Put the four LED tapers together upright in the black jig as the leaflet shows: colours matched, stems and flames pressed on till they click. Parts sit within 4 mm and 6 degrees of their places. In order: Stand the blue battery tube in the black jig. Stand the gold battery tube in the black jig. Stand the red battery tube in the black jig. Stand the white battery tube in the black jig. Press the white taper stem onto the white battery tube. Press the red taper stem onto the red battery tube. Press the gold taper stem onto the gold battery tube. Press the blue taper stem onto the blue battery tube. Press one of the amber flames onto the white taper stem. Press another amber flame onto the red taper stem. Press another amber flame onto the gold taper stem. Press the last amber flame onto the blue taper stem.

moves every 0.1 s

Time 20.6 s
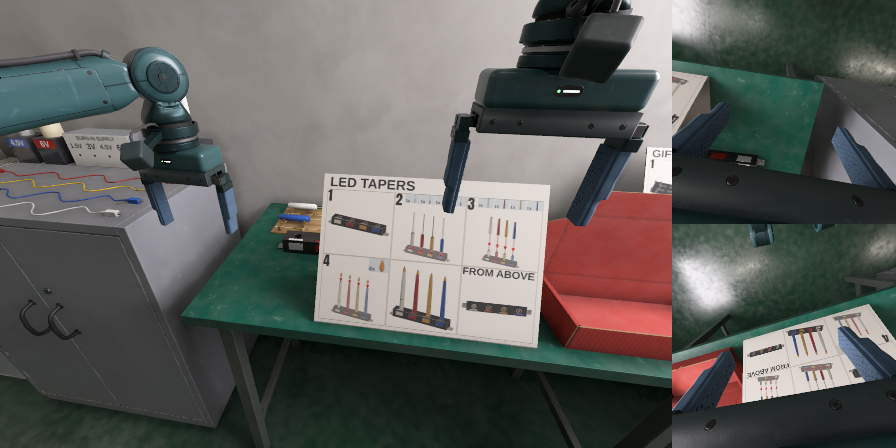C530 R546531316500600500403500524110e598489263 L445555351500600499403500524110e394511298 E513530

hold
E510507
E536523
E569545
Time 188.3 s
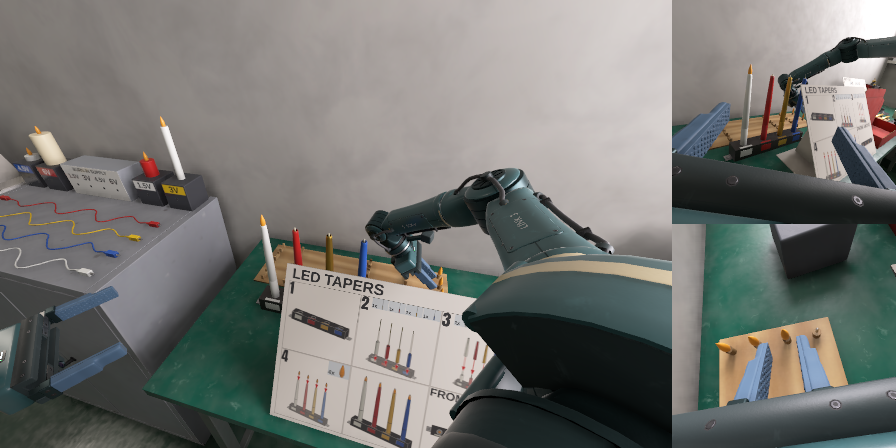C534 R568633383569570481474500404028e565549344 L420584320581492558558504419110e379552223 E461534

R512512497
R515515496
R515515496
R513513497
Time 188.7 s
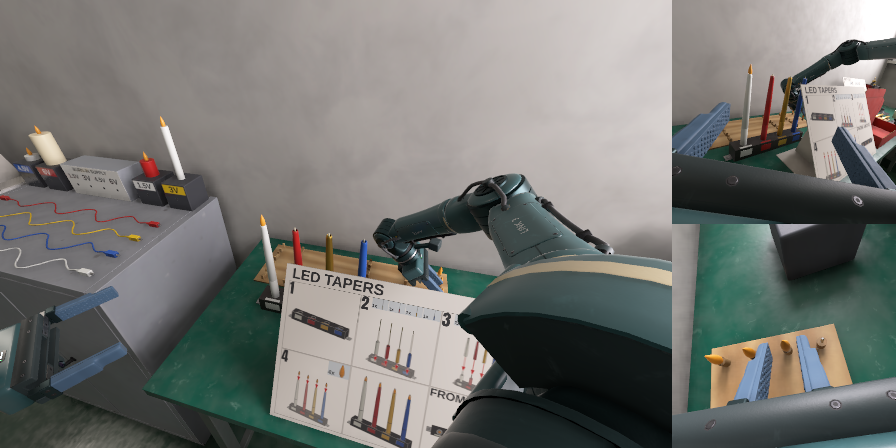C534 R573639381569570481474500404028e566551343 L420584320581492558558504419110e379552223 E461534

R509510498
R505506499
hold
hold
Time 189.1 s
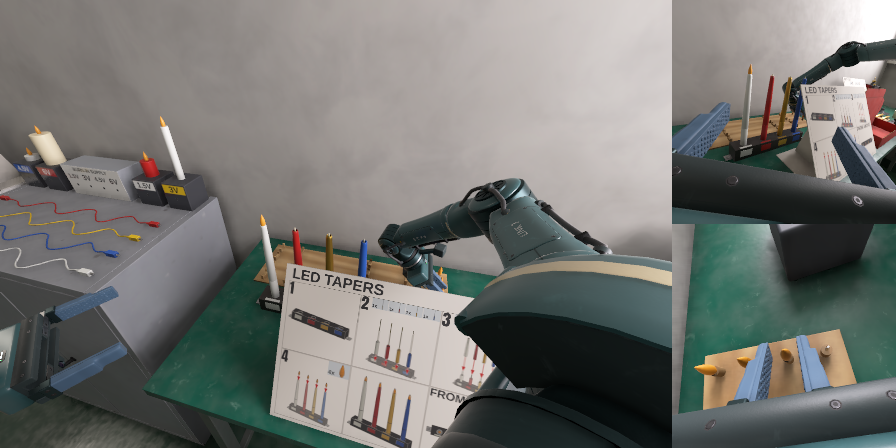C534 R576642380569570481474500404028e567552343 L420584320581492558558504419110e379552223 E461534

R500499500500500500472
hold
hold
hold
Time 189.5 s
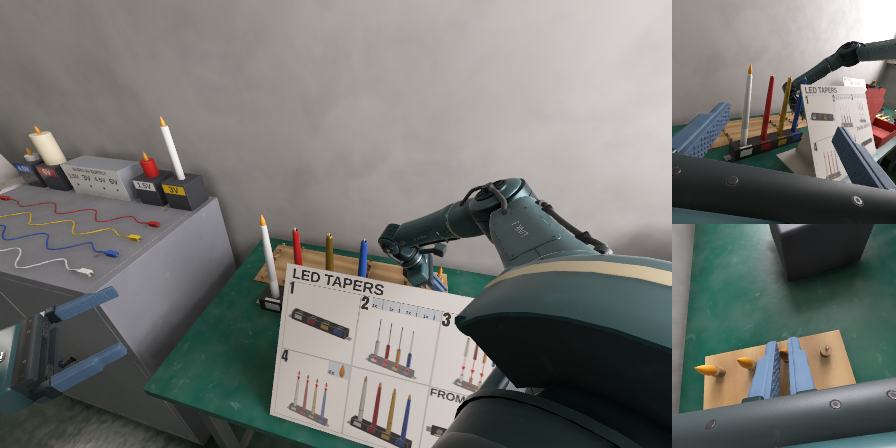C534 R576641380569570481474500404010e567552343 L420584320581492558558504419110e379552223 E461534

hold
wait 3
R500495500
R499490500
R497483501
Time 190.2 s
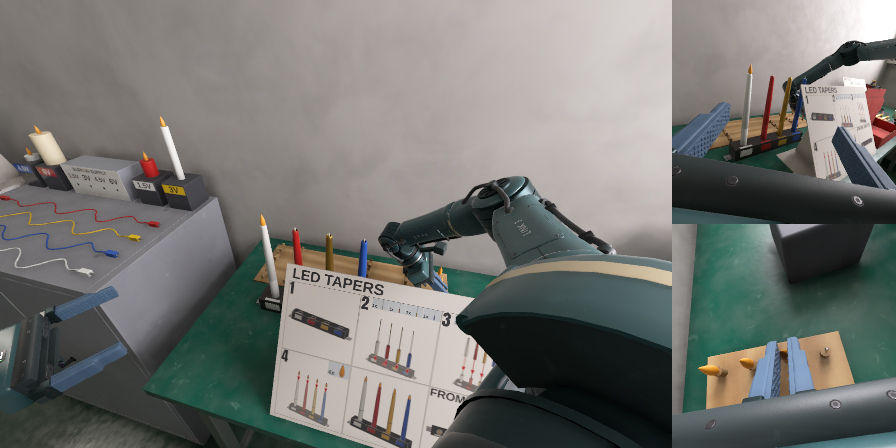C534 R576639380569570481474500403010e568551342 L420584320581492558558504419110e379552223 E461534

R493477504500498501500
R483470509501494502500
R472466513500490503500
R463466516500486504500
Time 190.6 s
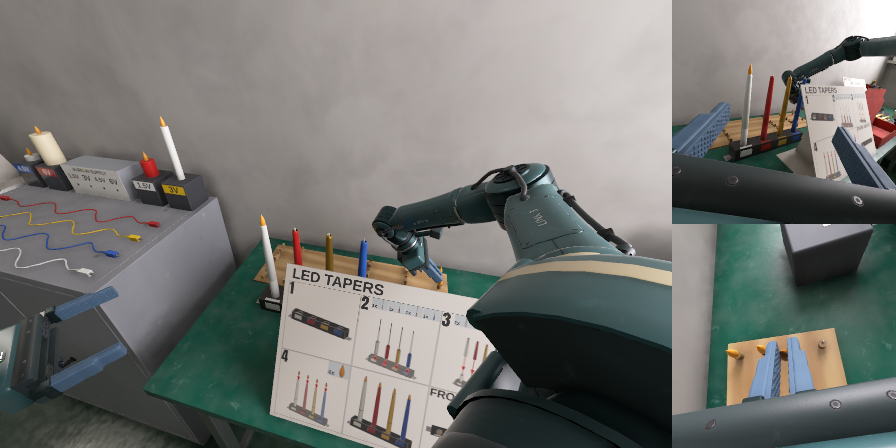C534 R569628384568572487481500402010e570545342 L420584320581492558558504419110e379552223 E461534

R459467518500483504500
R457469518499481504500
R455470516499481504500
R453471513499482503500
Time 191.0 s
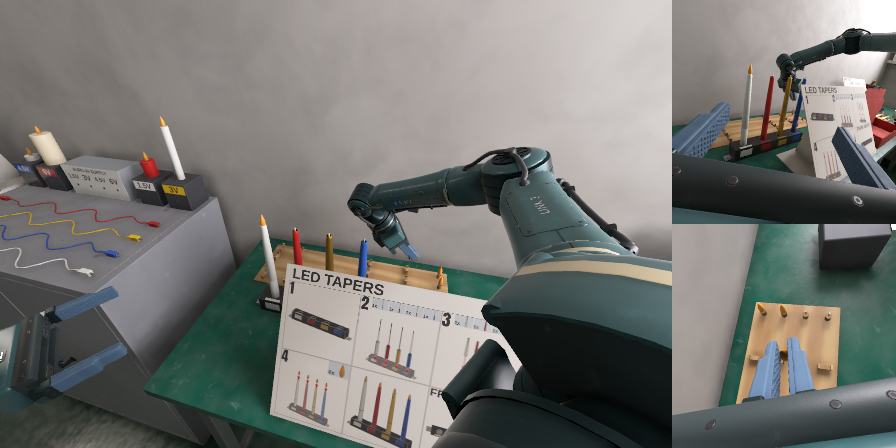C534 R551614391564576504507498400010e567540344 L420584320581492558558504419110e379552223 E461534

R452472512499482503500
R452473509499482502500e479486505
R451473505499482502500e479484504
R451472501500482501500
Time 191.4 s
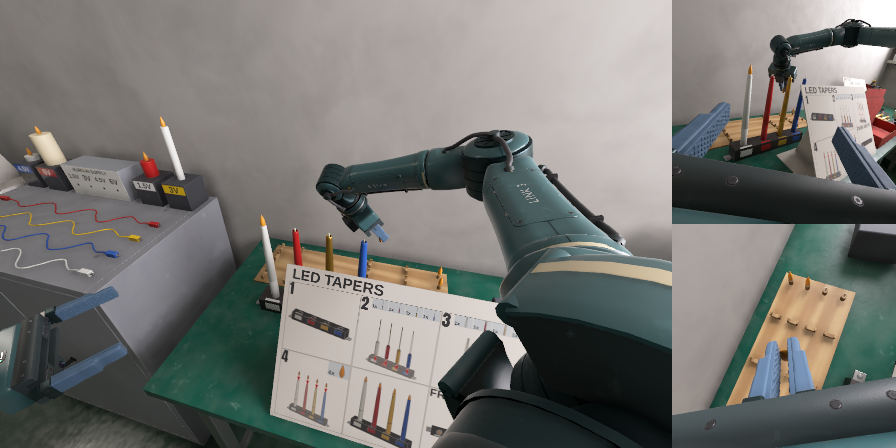C534 R531603395559579519533498406010e558534346 L420584320581492558558504419110e379552223 E461534

R452473497500481500500
R452473492501481499500
R453473488502482498500
R454473484503482498500
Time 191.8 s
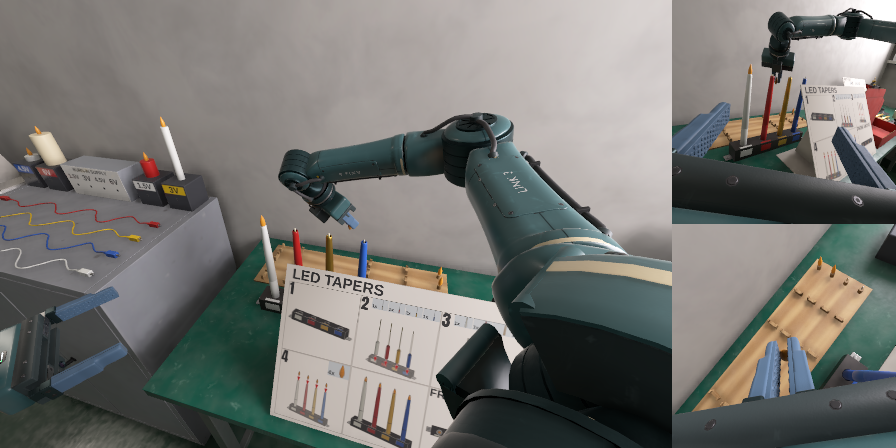C534 R510591393552578535558498418010e550529347 L420585320581492558558504419110e379552223 E461534

R455474480503482497500
R457476477504482497500e478485498
R459478475504482497500e478484497
R464481475504485497500e479485496
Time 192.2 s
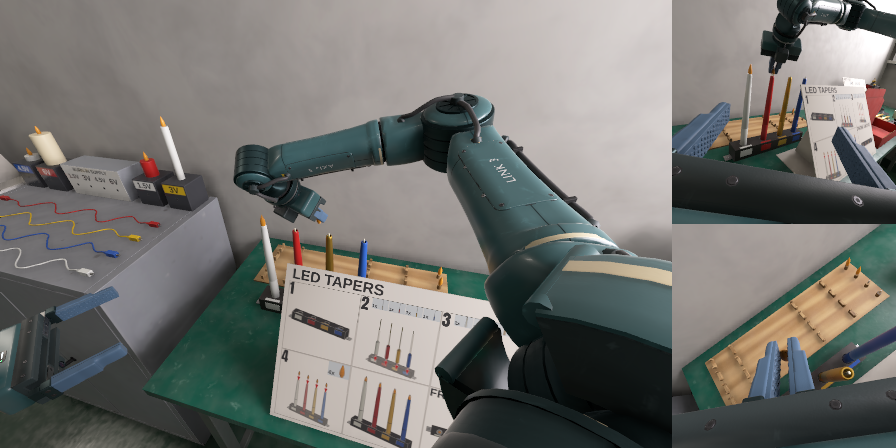C534 R492581384544573552577499436010e541523346 L420584320581492558558504419110e380552223 E461534

R469485477503490498500
R478492482502495499500
R486496489501498500500e487493497
R494500495
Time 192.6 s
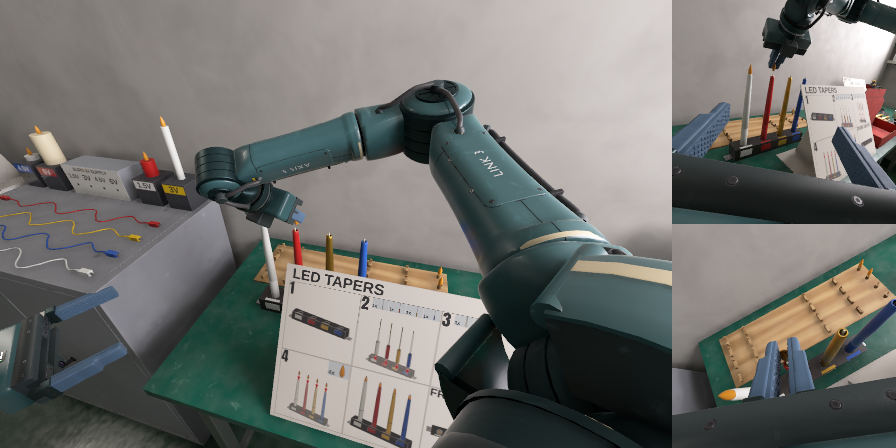C534 R482577376540570559583500444010e533519345 L420584320581492558558504419110e380552223 E461534

hold
R500501500500500500500
R500500500
hold
R500502500
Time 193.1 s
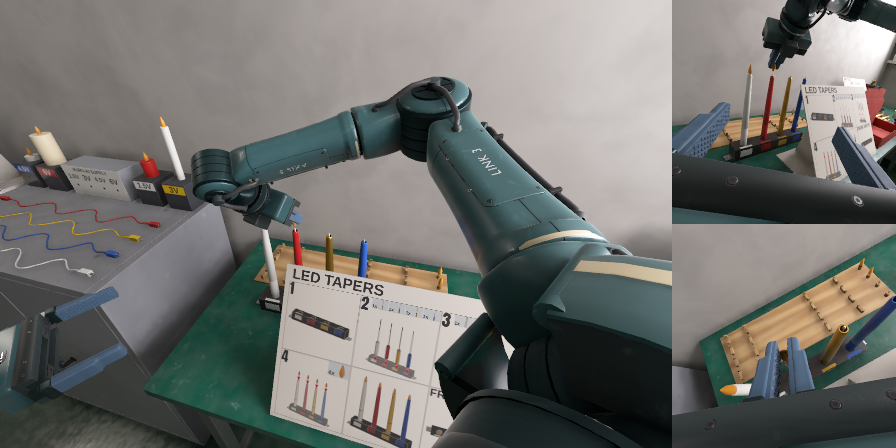C534 R481577375540570559583500444010e532519345 L420584320581492558558504419110e379552223 E461534

R500504500
R500507500501499500500
R500508500
R501507500
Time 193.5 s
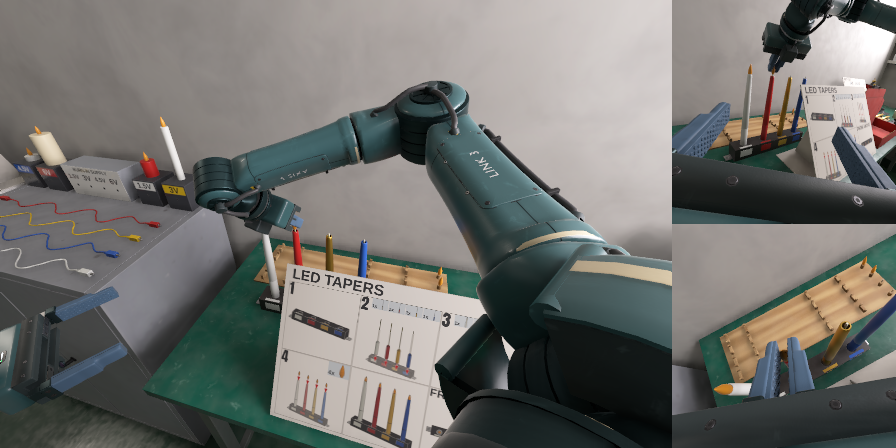C534 R481579375539570560584500445010e532520345 L420584320581492558558504419110e379552223 E461534

R500505501
hold
R500501500
hold
hold
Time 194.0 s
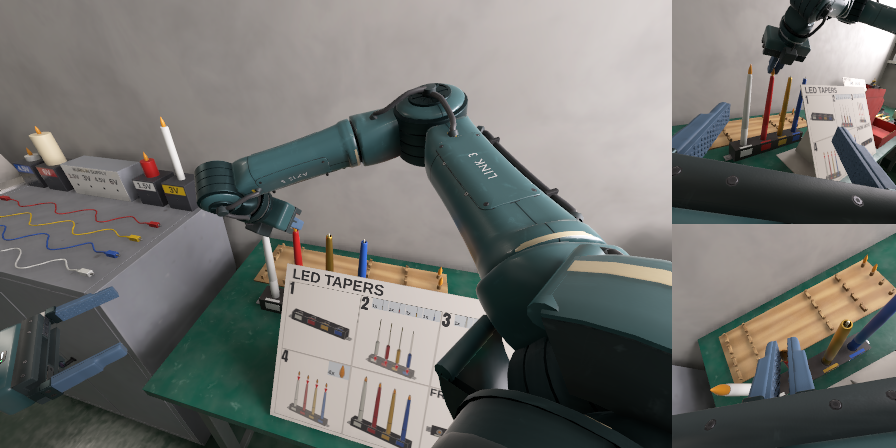C534 R481581376539570560584500445010e532521345 L420584320581492558558504419110e379552223 E461534

R500502500
R500504500
R500507501
R501508501499500501500
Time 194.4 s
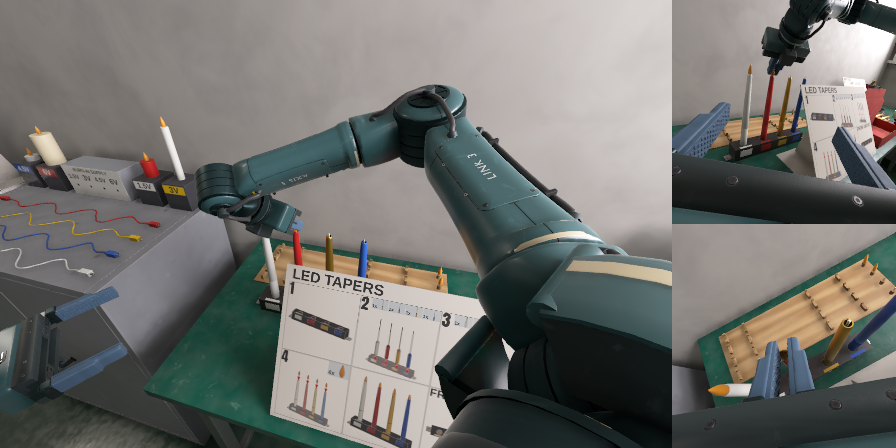C534 R481581376539570560584501445010e532521346 L420584320581492558558504419110e379552223 E461534

R501511501498500501500
R502513501
R502514501497500500500
R502515501
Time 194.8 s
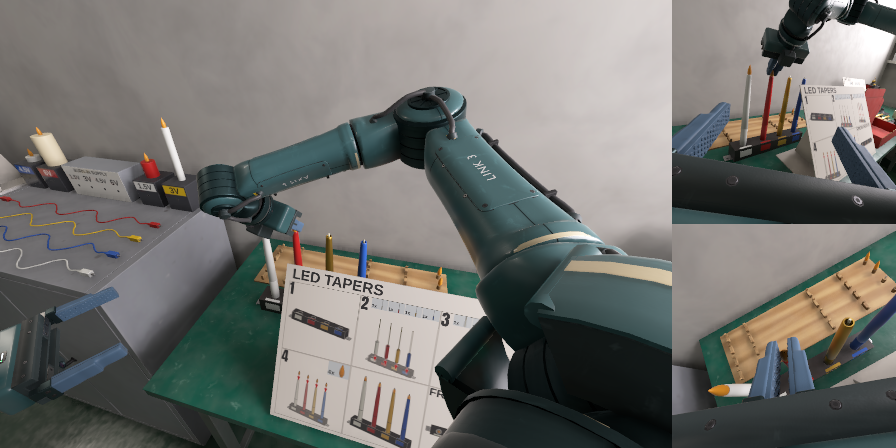C534 R481582376538570560583502445010e532522346 L420584320581492558558504419110e379552223 E461534

R502516502
R502515501
R502513501
R501509500498500499500
R501505500499500499500
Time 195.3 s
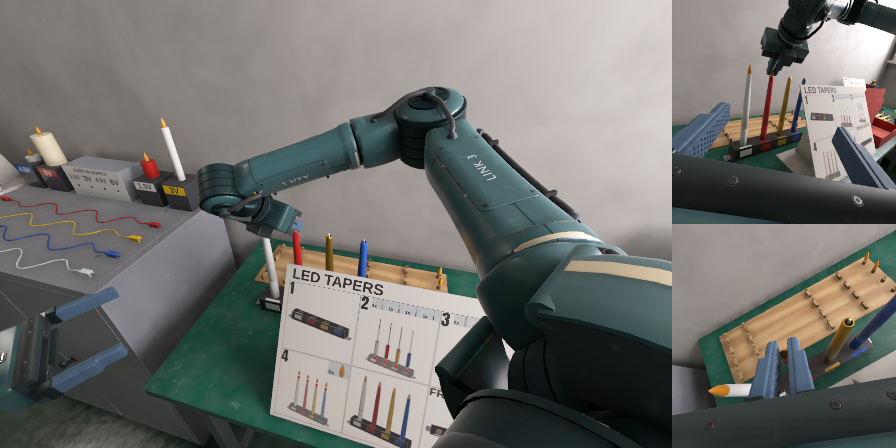C534 R481582376538570560583502445010e532522346 L420584320581492558558504419110e379552223 E461534

R501501500
R501498500
R501496500500500500500
hold
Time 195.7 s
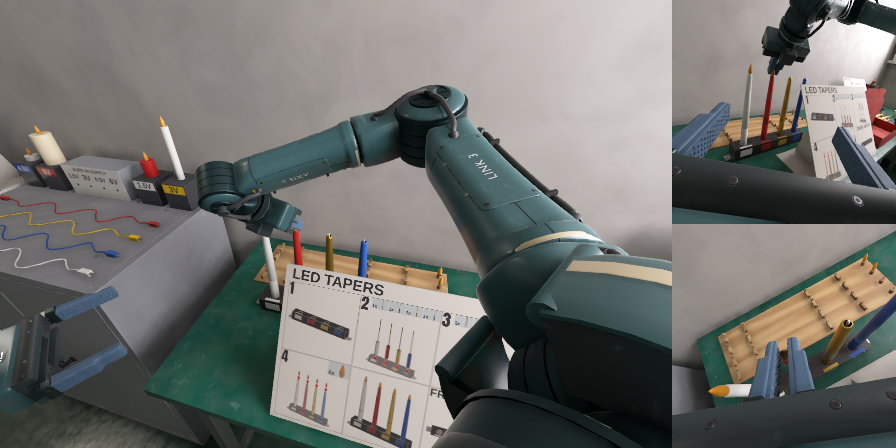C534 R481581376539570559583500445010e532521345 L420584320581492558558504419110e379552223 E461534

hold
hold
R499501500
R499502500
R500503500
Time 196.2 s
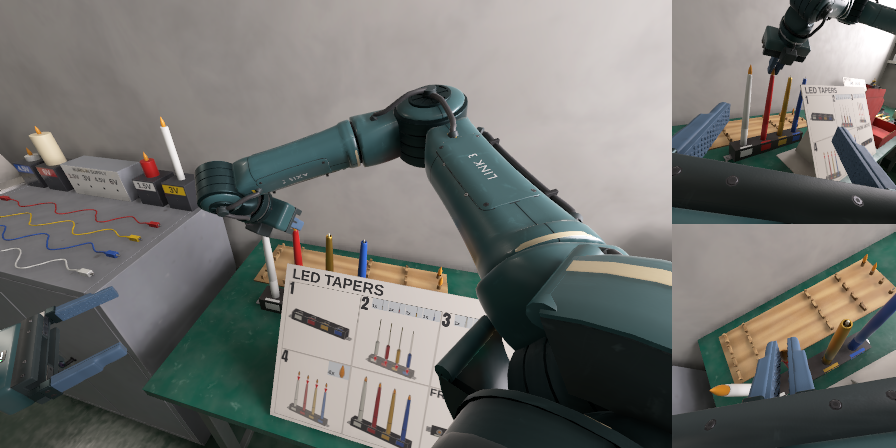C534 R481581376539570560583501445010e532521345 L420584320581492558558504419110e379552223 E461534

R500504500500500500518
hold
R500501500
hold
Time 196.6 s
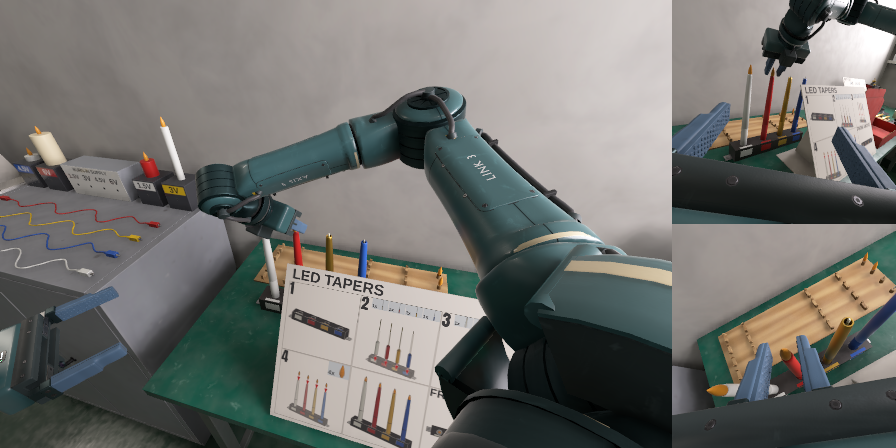C534 R481582376539570560583501445028e532522345 L420584320581492558558504419110e380552223 E461534

hold
hold
hold
hold
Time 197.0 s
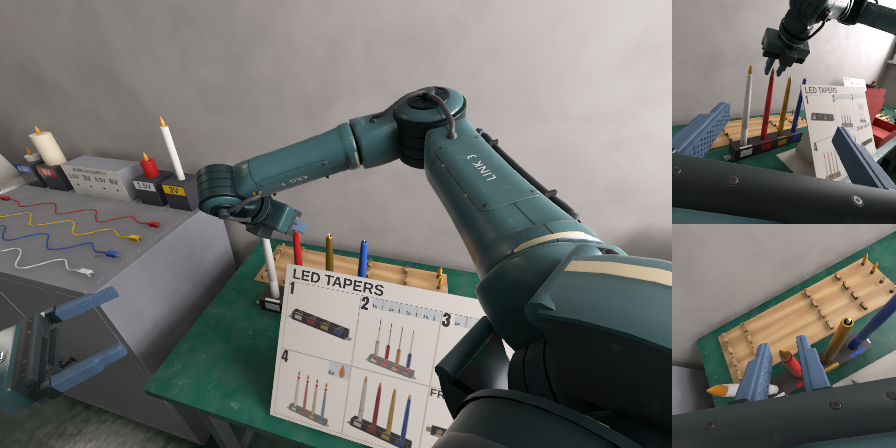C534 R481582376539570560583501445028e532522346 L420584320581492558558504419110e379552223 E461534

hold
hold
R498497497
R496492494
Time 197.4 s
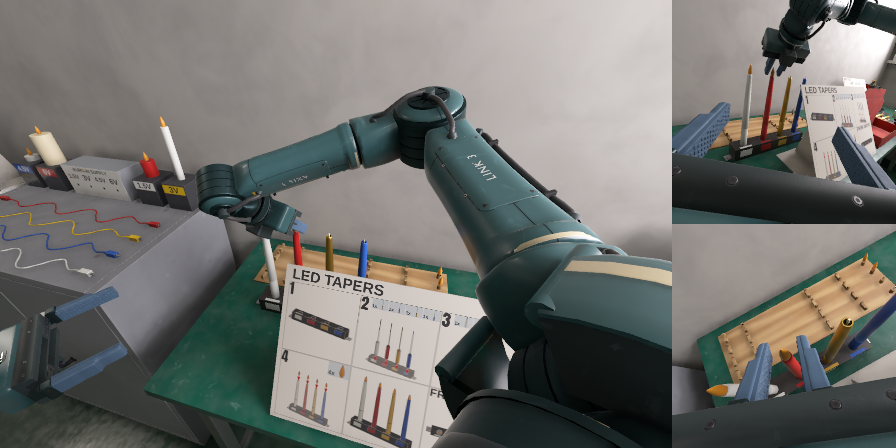C534 R481582375539570560583501445028e532521345 L420584320581492558558504419110e379552223 E461534

R495488492
R496487493499501501500
R501487501498502503500
R509489510496504505500
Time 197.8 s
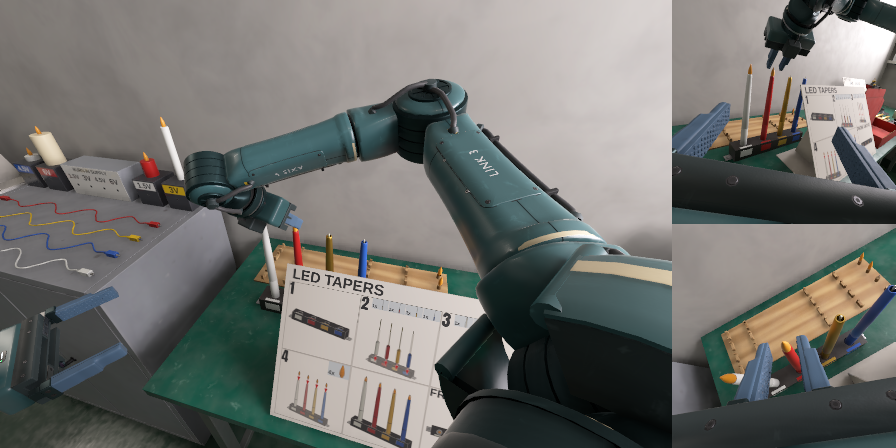C534 R480576373538571558583501444028e532519345 L420584320581492558558504419110e380552223 E461534

R520495519495507507500
R528502525495510509500e531501502
R535512528495511508500
R539518527496511507500
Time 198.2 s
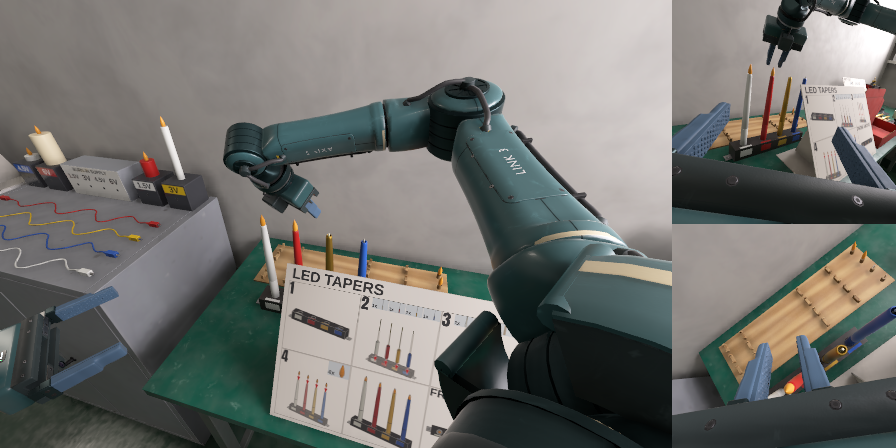C534 R489576381537579550576506435028e544520346 L420584320581492558558504419110e379552223 E461534

R542524523497511506500
R543527520498512505500
R543529517499512502500
R543530515500512500500
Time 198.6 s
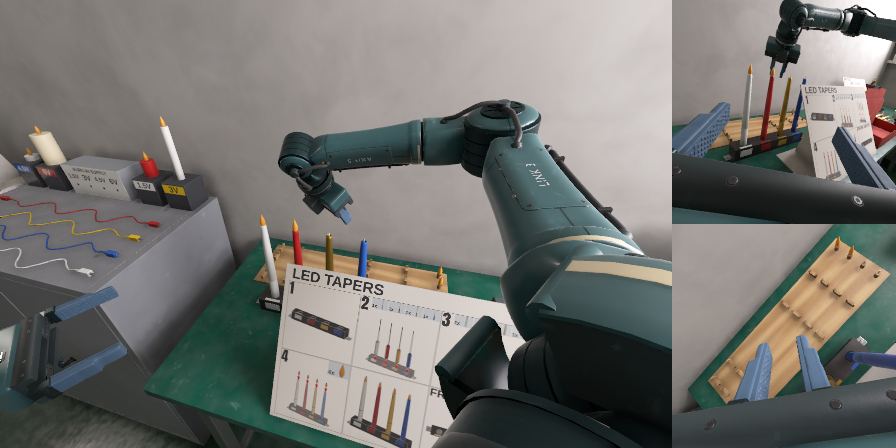C534 R509587391539584539561508421028e557526346 L420584320581492558558504419110e379552223 E461534

R543531512500513499500
R544531510500514498500
R545531508500514496500
R546530506501515494500e507510499
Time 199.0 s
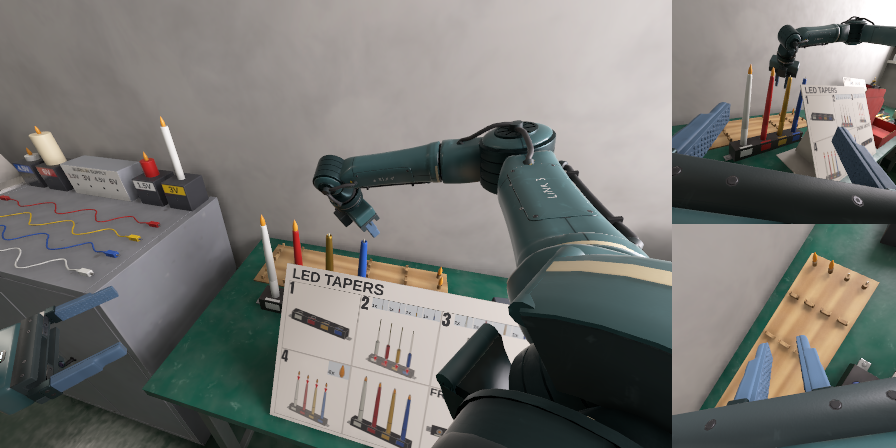C534 R527600395548582530545507411028e564533344 L420584320581492558558504419110e379552223 E461534

R546529504500516493500e505510499
R546529502500517493500e502511500
R546530498499517492500
R545530496499515492500
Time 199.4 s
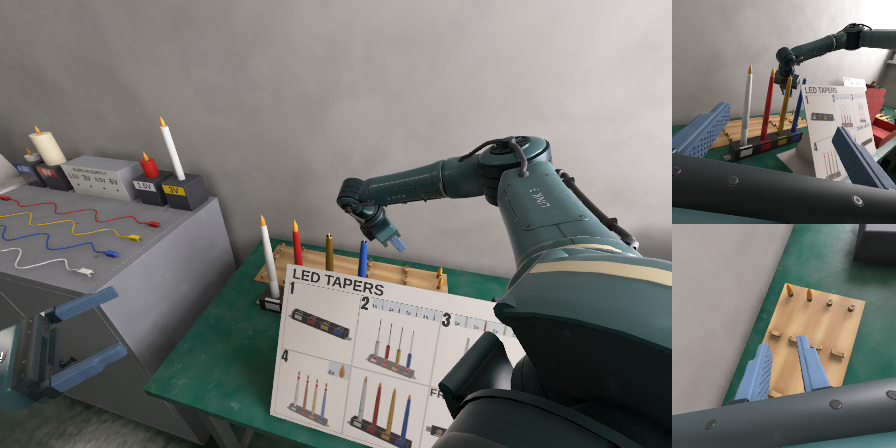C534 R547613396562576517523503403028e565537344 L420584320581492558558504419110e379552223 E461534

R543531494499512493500
R541532492499509494500
R536532492499506496500
R529528492e511516495
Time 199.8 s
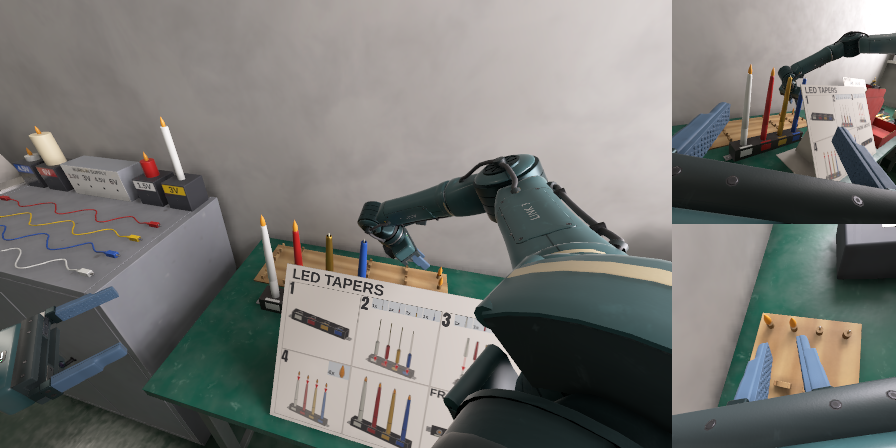C534 R564626393571570506509500400028e567544344 L420584320581492558558504419110e379552223 E461534

R519521494
R511513496500500500500
R504506499
R501502499
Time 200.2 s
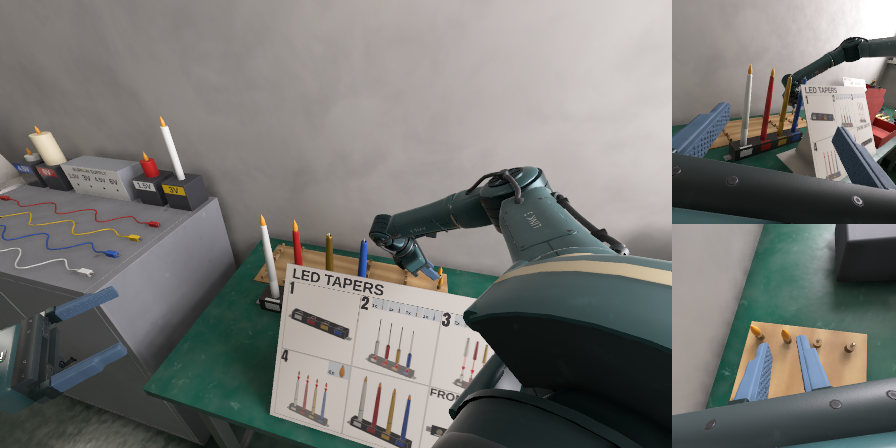C534 R570633391571570505508500400028e569547342 L420584320581492558558504419110e379552223 E461534

hold
hold
R503502500
R506505501
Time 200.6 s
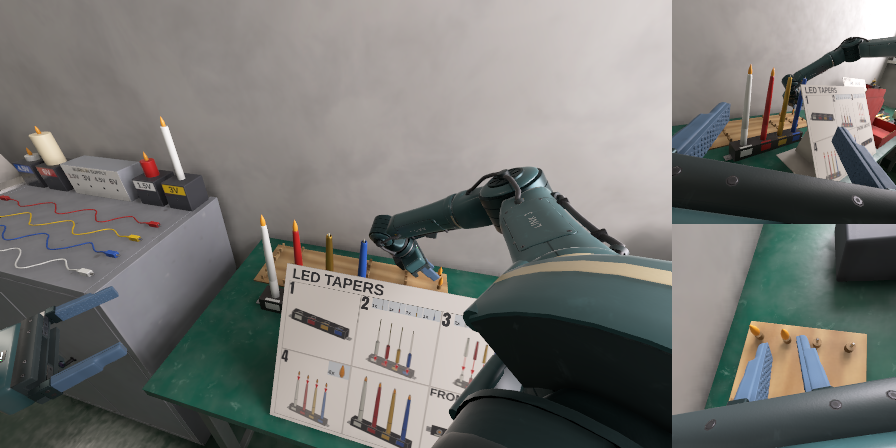C534 R570633391571570506508500400028e570548342 L420584320581492558558504419110e379552223 E461534

R510510501
R513513501
R515515501
R515514502
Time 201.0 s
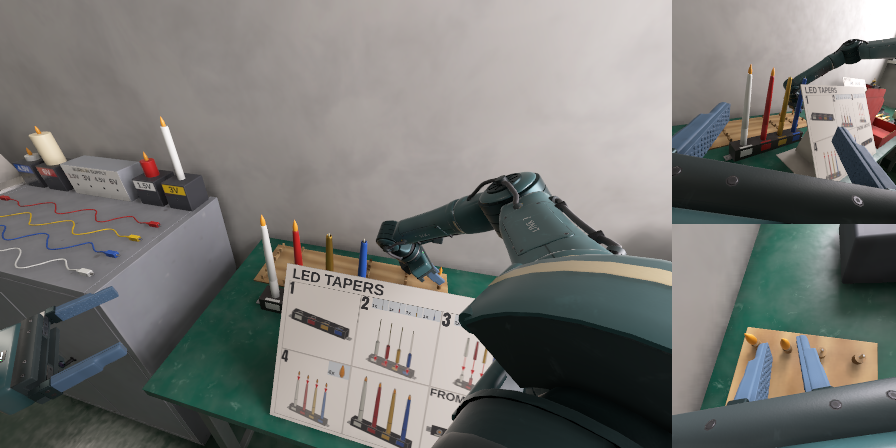C534 R575638391571570505508499400028e570550342 L420584320581492558558504419110e379552223 E461534

R511511501
R507507501
R503504500
hold
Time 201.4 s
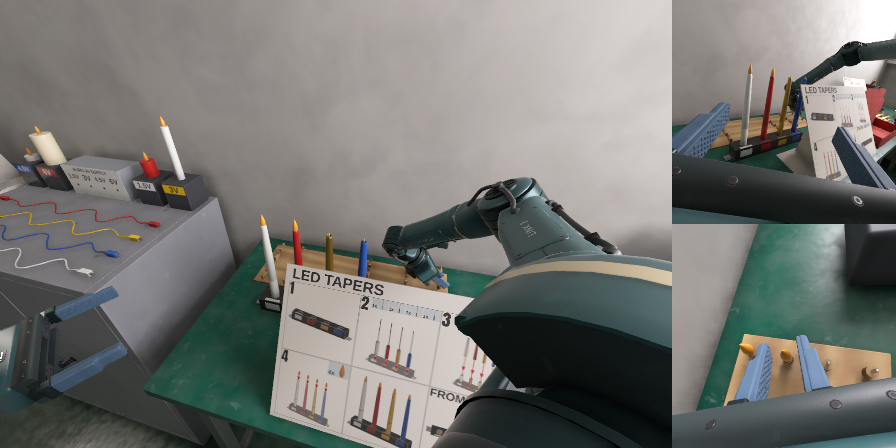C534 R579641391571570505508499400028e570552342 L420584320581492558558504419110e379552223 E461534

hold
R500500500501500500472
hold
R500500500500500500500
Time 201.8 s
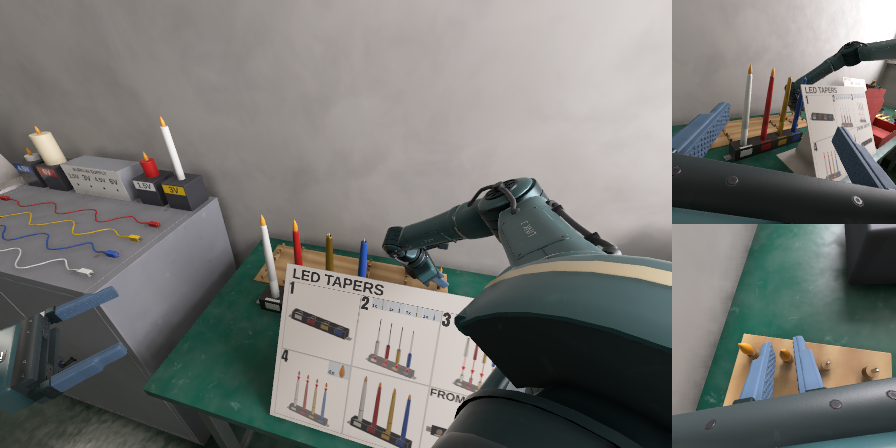C534 R579641391571570506508500400016e570552342 L420584320581492558558504419110e379552223 E461534

hold
hold
hold
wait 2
R500495500
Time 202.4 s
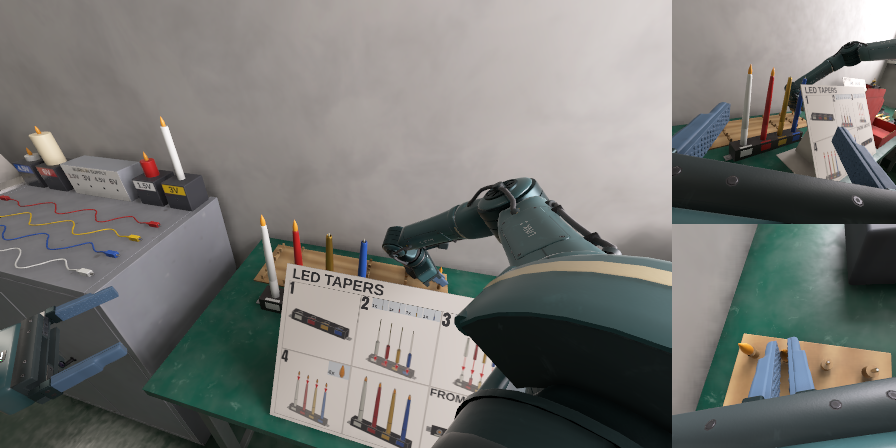C534 R579641391571570506508500400010e570552342 L420584320581492558558504419110e379552223 E461534

R499489500
R497482501
R492477503500499501500
R481471505499496502500
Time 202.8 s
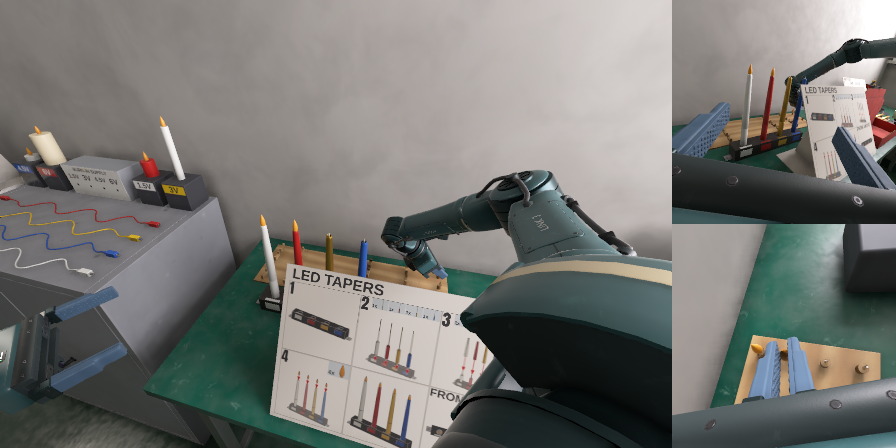C534 R576633392570571507510500400010e573548341 L420584320581492558558504419110e379552223 E461534

R469468508498493503500
R459467509498490504500
R455467508498488504500
R454467507498486504500e493484504
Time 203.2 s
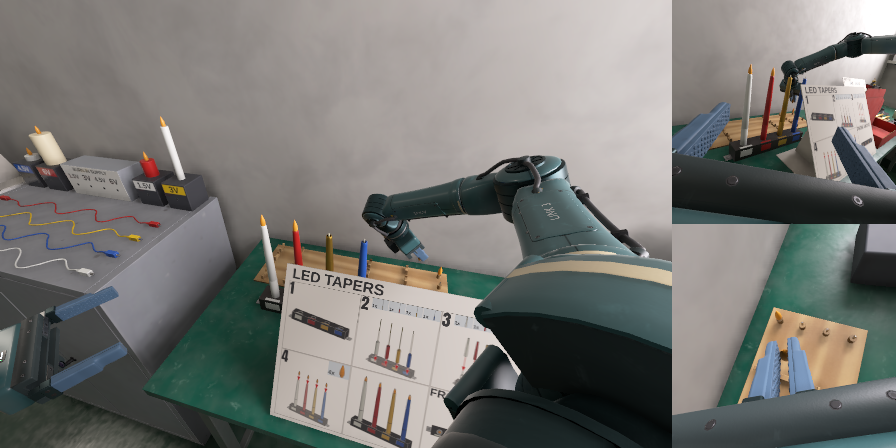C534 R559619396564575515525498403010e572543342 L420584320581492558558504419110e379552223 E461534

R454468505498485504500
R455467501497485503500
R456466498497485503500
R457465494498484502500
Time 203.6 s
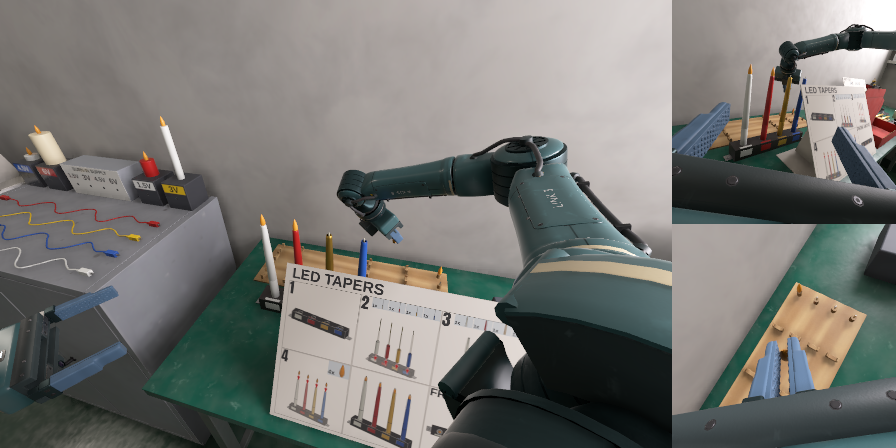C534 R543607397557579524543497410010e569536343 L420584320581492558558504419110e379551222 E461534

R458465490499483501500
R460465486501482499500
R461465483502482498500
R460467480504482498500e489485502
